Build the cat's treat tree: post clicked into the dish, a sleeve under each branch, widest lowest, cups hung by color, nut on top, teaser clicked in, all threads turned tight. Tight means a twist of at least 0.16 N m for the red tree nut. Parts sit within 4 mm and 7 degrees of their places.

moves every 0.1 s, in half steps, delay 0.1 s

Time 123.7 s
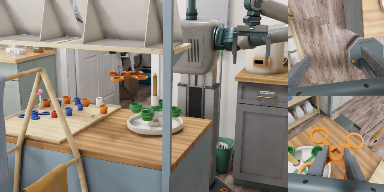C515 R485589678516570431403500477039e421529790 L619583689500600500409500542128e695543714

R625460546500482500500e537462469
R612470547500484500500e532468473
R586486541500488500500
R556502528500490500500
R527510517
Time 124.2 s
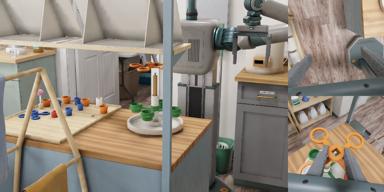C515 R510582686524570433406499466039e428521784 L619583689500600500409500542128e695543714

R510512509
R502512506
R500510504
hold
R499502503
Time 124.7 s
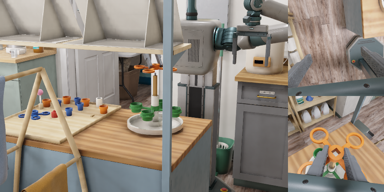C515 R513585688526570434407499463039e429522782 L619583689500600500409500542128e695543714

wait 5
R497498503
hold
hold
R498506505499500498500
R498514505
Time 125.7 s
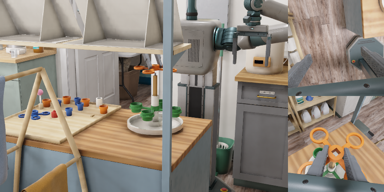C515 R513585688526570434407499463039e428523782 L619583689500600500409500542128e695543714

R500522504
R500524504
R500526504e499514492
R500524504
R499520503
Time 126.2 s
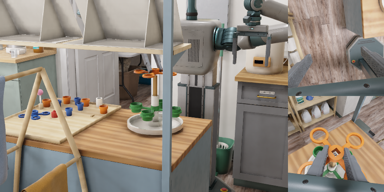C515 R513590688526570433407500463039e428526781 L619583689500600500409500542128e695543714

R499518503
hold
hold
hold
hold
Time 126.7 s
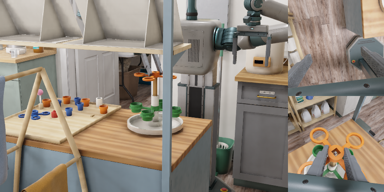C515 R513593688526570434407500463039e427528780 L619583689500600500409500542128e695543714

R500512504
R500530504
R497556503e495542483
R497574503e493556479
R497580503e493562479
R498576505e494560481
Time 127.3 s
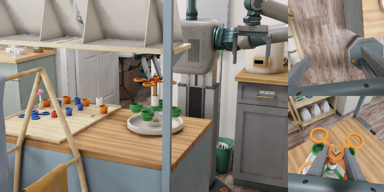C515 R513602688526570434407500463039e426536777 L619583689500600500409500542128e695543714

R498558505e497550484
R498542505e499538487
R497530503e499526492
R497522503e501520493
R497514503e500512496
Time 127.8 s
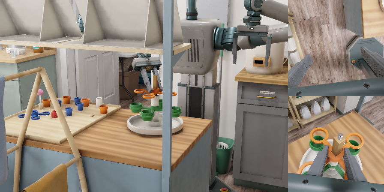C515 R513613688526570434407500463039e425543775 L619583689500600500409500542128e695543714

hold
hold
hold
hold
R497500503500500500510
hold
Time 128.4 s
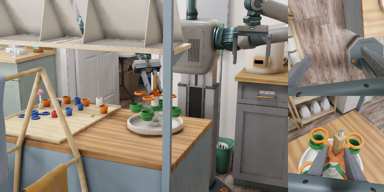C515 R513615688526570433407500463039e425544775 L619583689500600500409500542128e695543714

hold
hold
R498490510
R494478522
R480462539502502499500
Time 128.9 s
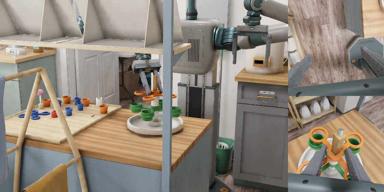C515 R513615688526570433407500463049e425544775 L619583689500600500409500542128e695543714

R461448561507502501500e476444561
R435454576515502504500e475430578
R410476583527504508500
R392508584537506510500
R385534582542506512500e476466571
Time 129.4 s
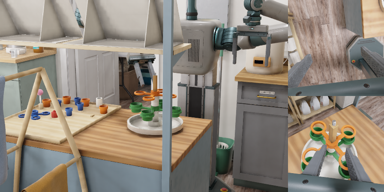C515 R504607699524575438406500465049e420534788 L619582689500600500409500542128e695543714

R385552581543506514503e478484560
R385564581541506513500e480498550
R386570580541506513500
R388574579541508513500
R390574578541508513500
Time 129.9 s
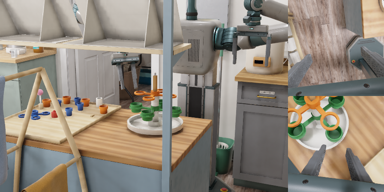C515 R480617716515591461405502469052e415531802 L619583689500600500409500542128e695543714

R390574578541506513500e486522519
R392574577539506514503e484536518
R396570576539506514500e481546517
R408562568533506512500e485544511
R427548553526504510500
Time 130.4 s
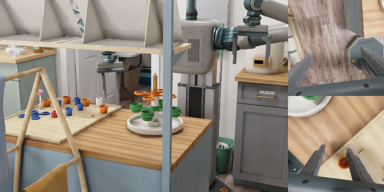C515 R458633731505599487403502474055e411538808 L619583689500600500409500542128e695543714

R451530537518502507500
R474516520
hold
R497500503
hold
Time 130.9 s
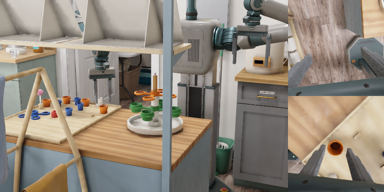C515 R447640738501600500403501476055e409542809 L618582689500600500409500542128e695543714

hold
hold
hold
R502498499
hold
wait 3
